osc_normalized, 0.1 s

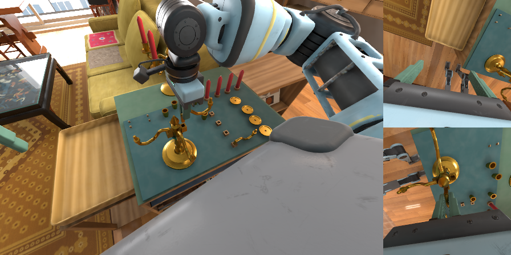R 434 -164 237, 0 1 -100, 99 -10 0, 9. L 473 224 305, 0 0 -100, 0 -100 0, 110. Base. Head -32 54. Camera 197 -39 534, 50 -31 -81, -53 -85 0

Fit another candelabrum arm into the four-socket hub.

[-0.002, -0.003, -0.004, 0.000, 0.000, 0.000, 0.99, 0.000, 0.000, 0.000, 0.000, 0.000, 0.000, -1.00, 0.000, 0.000, 0.000, 0.000, 0.000]
